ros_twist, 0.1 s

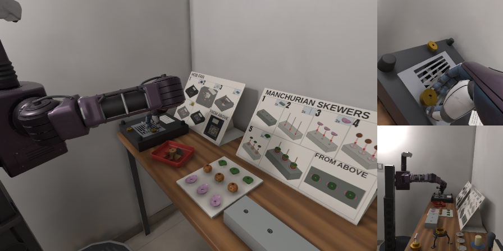R 499 -56 67, 0 0 -100, 1 100 0, 29, tips 13 18 105, 20 60 105, 5 59 105, -8 34 55, -18 33 50. Base. Camera -71 -706 491, 71 55 -44, 59 -81 -5

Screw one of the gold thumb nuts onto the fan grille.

twist: {linear: {x: -0.053, y: 0.009, z: 0.002}, angular: {x: 0.00, y: 0.00, z: 0.00}}
gripper: {position: 0.028}
thumb: {thumb_x: 0.000, thumb_y: 0.000, thumb_z: 0.000}
index: {index_x: 0.000, index_y: 0.000, index_z: 0.000}
middle: {middle_x: 0.000, middle_y: 0.000, middle_z: 0.000}
ring: {ring_x: 0.000, ring_y: 0.000, ring_z: 0.000}
little: {little_x: 0.000, little_y: 0.000, little_z: 0.000}
cmd_vel: {linear: {x: 0.000, y: 0.000}, angular: {z: 0.00}}
